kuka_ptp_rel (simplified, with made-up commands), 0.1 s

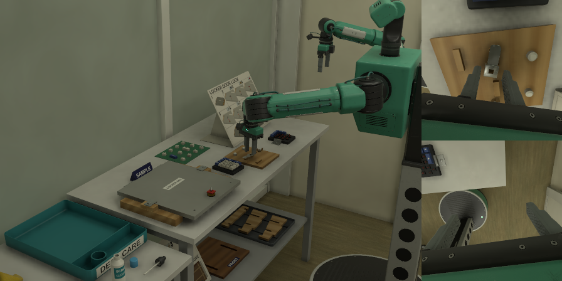R joints 96 82 -78 121 -80 105 -140, 434 -430 1187, 0 1 -100, 0 -100 -1, 110. L joints 83 30 -105 94 -98 72 -46, 589 118 908, 0 0 -100, 93 -37 0, 35. Torso joints 724. Base. Camera -286 2186 1887, 43 -82 -38, -89 -46 0

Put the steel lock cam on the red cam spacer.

L: PTP_REL {A1 -0.34, A2 -0.07, A3 -0.13, A4 -0.32, A5 -0.24, A6 -0.31, A7 -0.14}
